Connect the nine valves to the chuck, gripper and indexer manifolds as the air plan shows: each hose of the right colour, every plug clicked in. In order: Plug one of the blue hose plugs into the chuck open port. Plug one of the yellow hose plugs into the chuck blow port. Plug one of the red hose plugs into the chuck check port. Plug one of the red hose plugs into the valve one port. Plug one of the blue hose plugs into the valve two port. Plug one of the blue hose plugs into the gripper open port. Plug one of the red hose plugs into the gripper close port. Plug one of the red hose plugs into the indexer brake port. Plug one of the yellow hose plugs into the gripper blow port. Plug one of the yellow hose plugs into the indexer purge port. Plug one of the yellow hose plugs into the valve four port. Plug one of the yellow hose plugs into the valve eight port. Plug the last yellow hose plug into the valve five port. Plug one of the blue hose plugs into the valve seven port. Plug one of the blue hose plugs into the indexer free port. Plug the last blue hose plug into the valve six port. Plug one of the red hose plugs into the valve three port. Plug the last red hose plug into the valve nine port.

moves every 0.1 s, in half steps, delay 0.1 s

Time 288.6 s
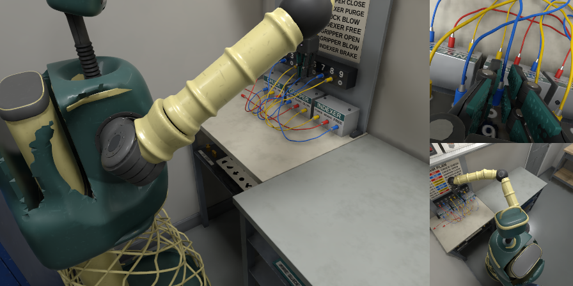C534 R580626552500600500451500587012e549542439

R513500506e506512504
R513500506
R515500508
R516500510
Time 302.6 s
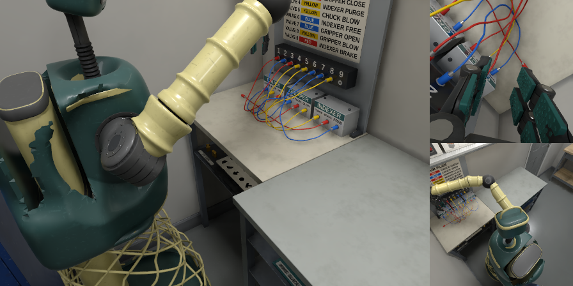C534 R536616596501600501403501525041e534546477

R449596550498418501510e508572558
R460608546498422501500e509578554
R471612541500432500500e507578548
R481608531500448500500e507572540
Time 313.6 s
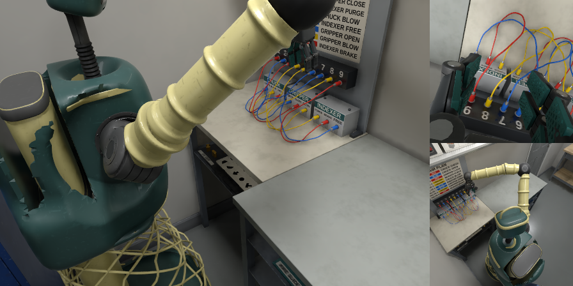C534 R566601516517598510444501583071e535524394

R390458472509492489500e447470441
R392460472509494489516e449472445
R400466469506494492500e453478452
R412472474503496497500e462484462
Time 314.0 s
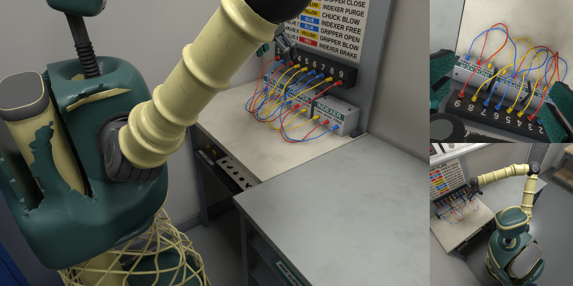C534 R543592509526595519440501580112e523516380

R434484479e489504472
R458494486e513518483
R481500493e518516492
Re510508497
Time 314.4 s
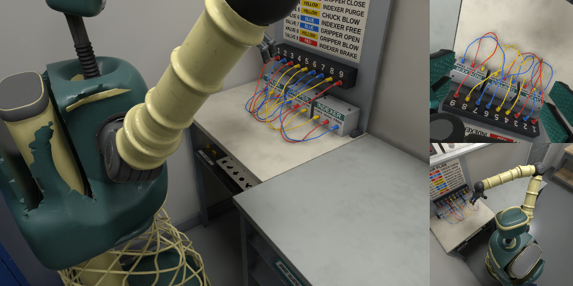C534 R527588504527594521438501579112e520517373

R498500501
R498500501500500500500
hold
hold
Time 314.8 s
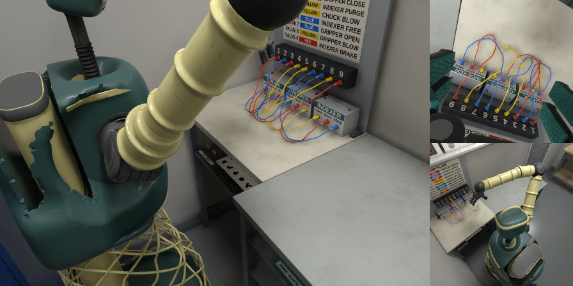C534 R527588504527594521438500579112e520517373

hold
hold
hold
hold
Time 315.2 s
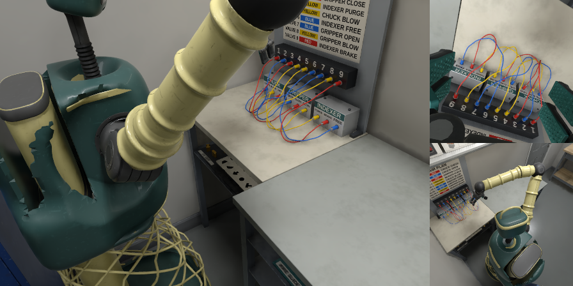C534 R527588504527594521438500579112e520517373

hold
hold
hold
hold
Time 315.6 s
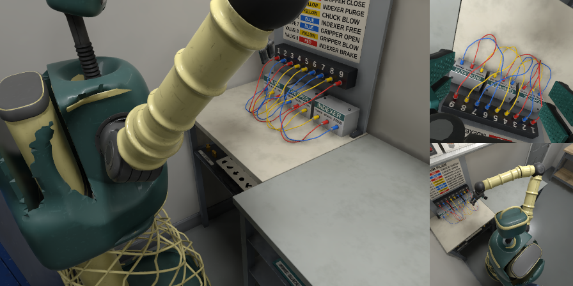C534 R527588504527594521438500579112e520517373

done
